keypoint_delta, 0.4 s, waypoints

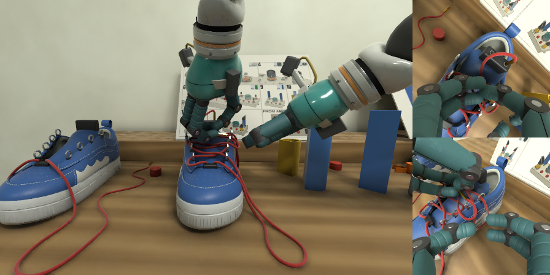R 81 64 321, -64 55 54, 63 -4 78, 12, tips 0 -15 129, 12 14 130, -12 14 131. L 11 49 333, -2 82 58, 81 -33 49, 0, tips 0 6 130, 12 -3 130, -12 -4 131. Base. Head 0 10. Camera 158, 0 17 98, 100 0 0

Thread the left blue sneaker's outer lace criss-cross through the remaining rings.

R500500500497500496503500503t500501500i500500500m500500500 L493501497t500497498i500502499m500503498 B500500500 E501500
